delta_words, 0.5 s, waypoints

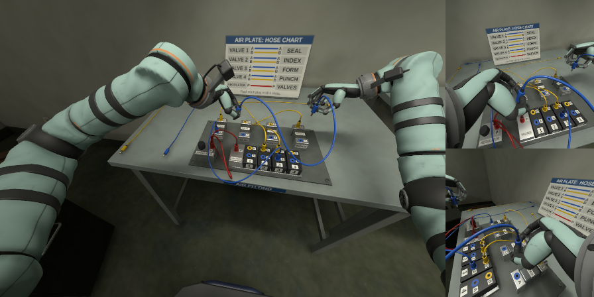R 265 255 395, -63 72 -29, -47 -6 88, 3, tips 14 27 90, 15 48 92, 5 38 53. L 36 218 335, 64 77 -3, -3 -1 -100, 2, tips 15 -28 90, 15 -48 92, 5 -37 53. Base. Head 9 33. Camera 423, -2 72 69, 100 3 0

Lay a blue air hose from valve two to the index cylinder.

R right 2 down 79 near 1 tipleft 1 close 3t501506498i501493496m500500500 L right 88 down 57 near 14 tipaway 1 cw 1 tipright 12 close 2t502487493i503514491m500500500 B500500500
